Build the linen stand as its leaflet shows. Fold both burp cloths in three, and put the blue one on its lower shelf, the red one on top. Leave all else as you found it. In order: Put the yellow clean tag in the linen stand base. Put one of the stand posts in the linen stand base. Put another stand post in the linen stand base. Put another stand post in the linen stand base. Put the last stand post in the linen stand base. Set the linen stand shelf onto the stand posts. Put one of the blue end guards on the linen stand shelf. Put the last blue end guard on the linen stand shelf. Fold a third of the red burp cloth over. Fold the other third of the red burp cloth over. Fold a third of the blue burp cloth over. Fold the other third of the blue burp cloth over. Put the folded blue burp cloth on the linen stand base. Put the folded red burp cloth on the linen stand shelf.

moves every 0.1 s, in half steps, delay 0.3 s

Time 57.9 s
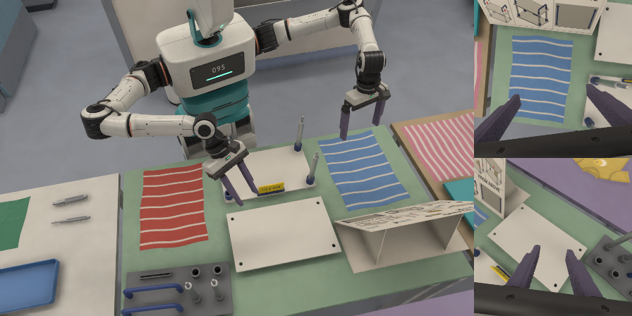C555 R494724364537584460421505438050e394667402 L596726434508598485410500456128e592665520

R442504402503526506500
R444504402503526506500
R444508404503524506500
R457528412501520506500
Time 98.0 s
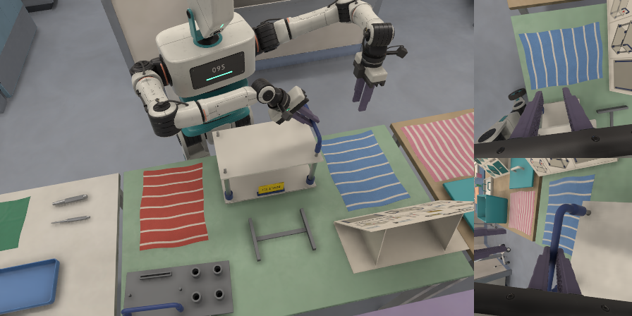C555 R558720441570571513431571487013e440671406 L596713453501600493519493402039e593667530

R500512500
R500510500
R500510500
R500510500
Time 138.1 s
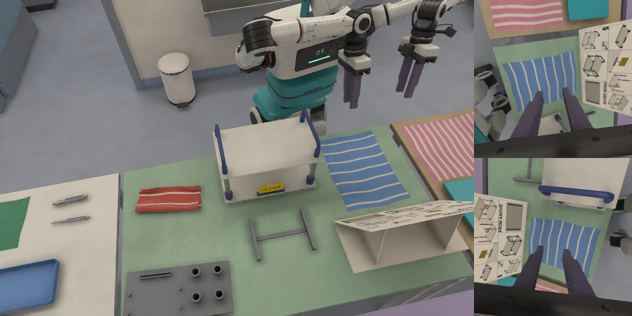C555 R586704446509595470481531593038e509633443 L633704456495594467519469407038e683657534

hold
hold
hold
R498524518506500501500 L498524516506500501500
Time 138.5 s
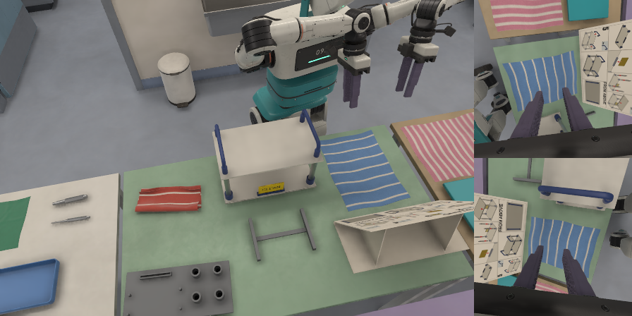C555 R586704447509595470482531593038e508633443 L632704456495594467519469407038e683657534

R496550536512500501500 L496550536512500501500
R494570550516500502500 L494572552516500504500
R492584562518500504500 L491584559518500504500
R490592563520500504500 L490592561520500502500e514530514
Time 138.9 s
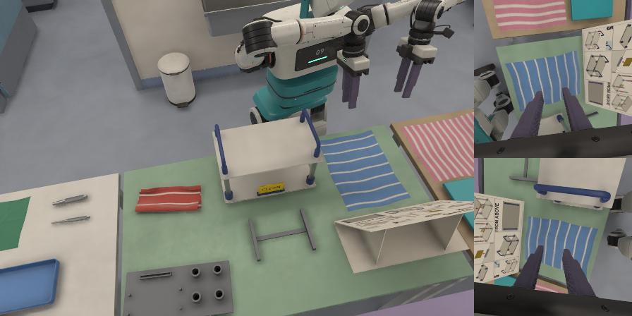C555 R585709450509596474481527594038e509635442 L632709460495596472519473406038e684659535

R491596559520500502500 L491594559520502502500e511528509
R494600550518500502500e535532480 L492598547516502504500e511532505
R495602540514500502500 L495602538514500504500
R497604526512500501500 L497604526512500501500
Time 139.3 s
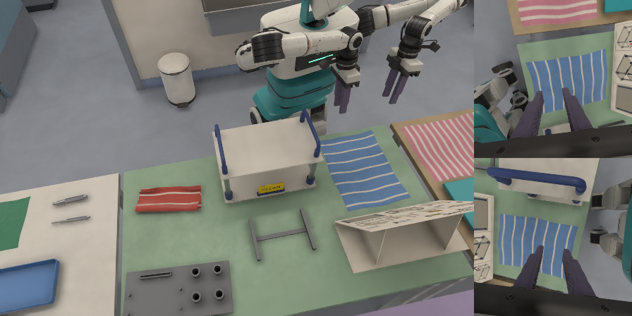C555 R583729464506599488481513597038e516641437 L630729473492599485519487403038e687666537

R498606516510500501500 L496606516510500501500
R499608506508500501500 L497606508506500501500e503530474
R500604504 L500604502504500500500e502530470
R500586502504500499500 L500588500504500500500e502528470
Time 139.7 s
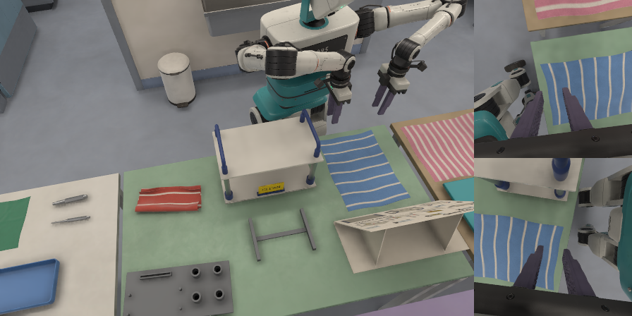C555 R582753470504600497481504598038e525651433 L629753479490599494519496402038e689674534

R500566500 L500566500e501522478
R500536498 L500534500
R500510500500500500500 L500510500500500500500
hold
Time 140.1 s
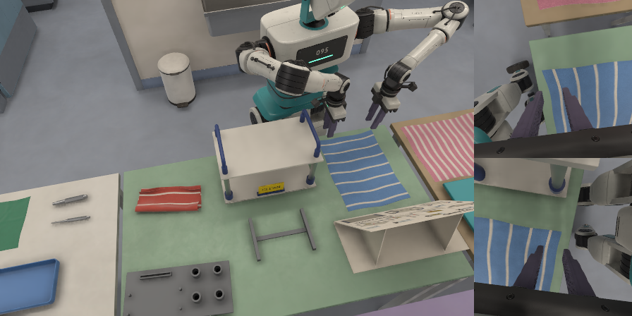C555 R582772470503600500481500598038e532662431 L628772480490599498519500402038e689680528

hold
R500524498 L504522497
R499548496 L507546495
R501552494 L505552495e501536490
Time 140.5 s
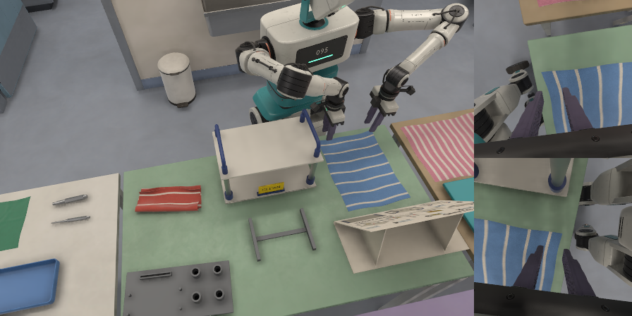C555 R582774470503600500481500598038e533663431 L628774480490599498519500402038e689681527

R501546494 L505546495e502538496
R498536498500498500500 L502536498e501520494
R500524500 L500524500
R500512500 L500512500
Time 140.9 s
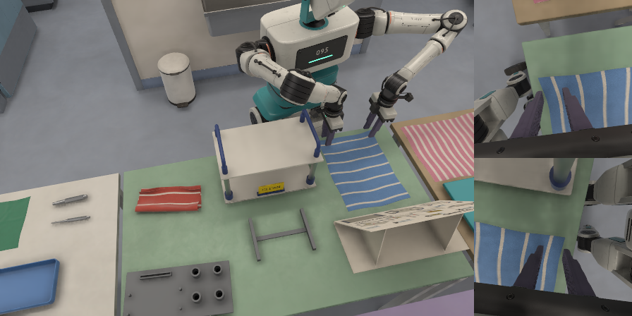C555 R582784469503600500481500598038e536670430 L630784479490599498519500402038e689687525

R500508500500500498490 L500506500500500500490
R500508498 L500506498
R500508496500500500490 L500506496500500502490
R501508492500502500490 L503506494500500502490
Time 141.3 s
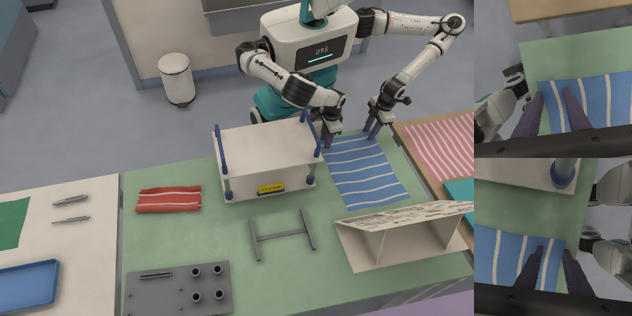C555 R582787469504600500480500598038e537671430 L630786478490599498519499402038e689688524

R501508492500500500490 L503506494500500500490
R501508492500500500491 L503506492500500500490
R501508490500500500491 L503506492
R499508490500500500495 L503506494
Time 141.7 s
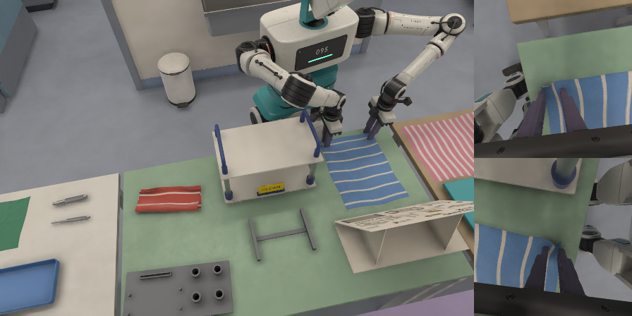C555 R582787469504600501480500598018e537671429 L630786478490599498519500402028e689688523

R499508490500500500495 L503506494502498500491
L503508494500498500491
R499508494 L502506498500500500495
L502506500500500500495
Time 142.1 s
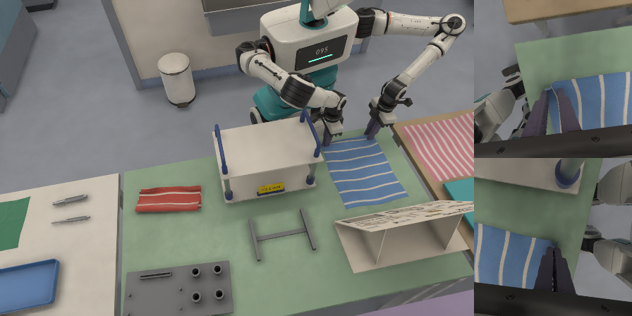C555 R583787468504600501480500598003e536672429 L630786476489599498519500402009e689688523

hold
R499504494 L502504500
R500486486e492484501 L505484493502500500500
R501462476502500500500 L506462481504500500500
R503442464504500500500 L508444465504500500500
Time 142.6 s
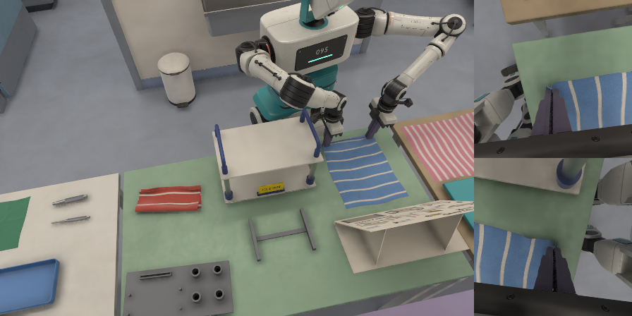C555 R583787468504600501480500598003e536672429 L630786476490599497519499402002e689688523

R506438448 L512438449504500500500
R510448435504500502500 L514446435504500500500
R511462427506500503500 L515462427504500500500
R512484423506500503500 L516484423506500501500e475486440
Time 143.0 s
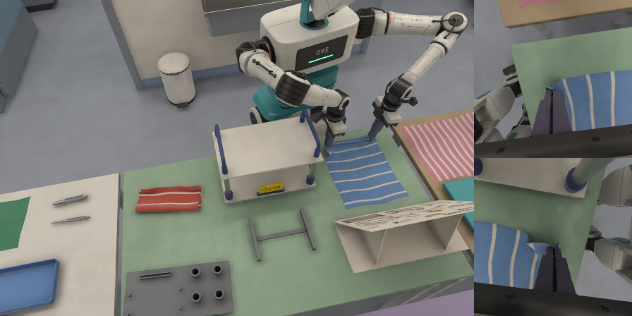C555 R583777461504600502480498598003e527665427 L631777470489599499519501402002e688683521

R512504423504500502500 L516504423
R513522427504500502500 L515522427504500499500
R512534435 L514536437
R508542451502500500500 L512542451502500500500
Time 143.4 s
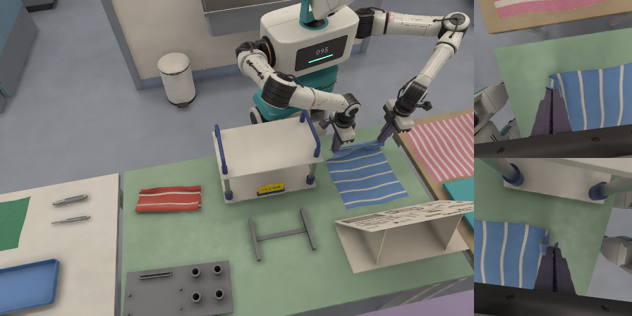C555 R587771445503600507480494598003e521668424 L635770454488599503519506402002e683681509

R506544465 L510544465
R503542472 L507542473
R503538478500500500523 L507538479500500498524
R501524488 L505526489
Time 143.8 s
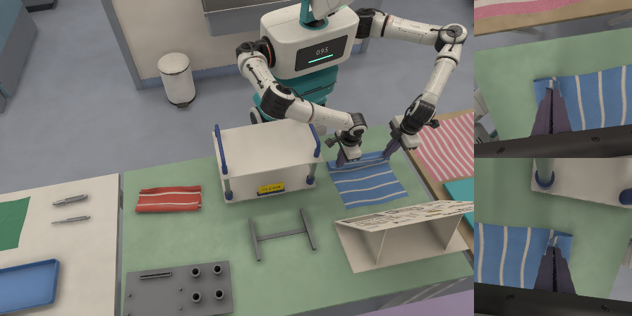C555 R589778432502600510480491598003e521677422 L637778441487599506519509402002e678686499

R500510496
hold
hold
hold
